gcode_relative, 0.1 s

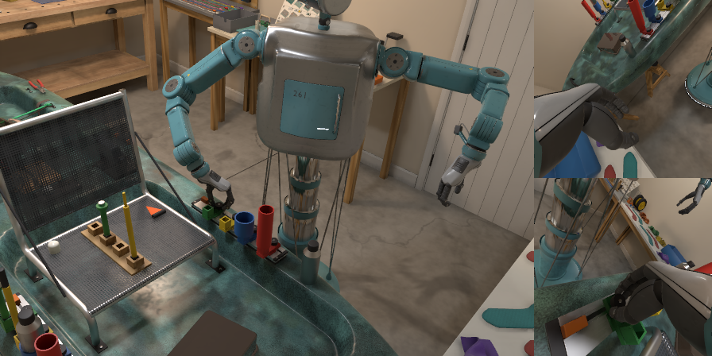R 327 -255 30, 0 0 -100, 0 100 0, 23, tips 15 26 125, 24 64 126, 7 66 125. L 364 459 245, -24 20 -95, -73 61 31, 40, tips 15 -19 124, 24 -74 125, 6 -74 126. Base. Camera 1652 123 1066, -82 -14 -55, -21 98 6

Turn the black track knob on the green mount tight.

T1 G91 G1 X0.0 Y0.0 Z0.0 A0.0 B0.0 C0.0 S19.9
T1 M100 (index) 0.1 1.1 -0.4
T1 M100 (middle) 0.0 -1.3 0.0
T2 G91 G1 X0.0 Y0.0 Z0.0 A0.0 B0.0 C0.0 S39.7
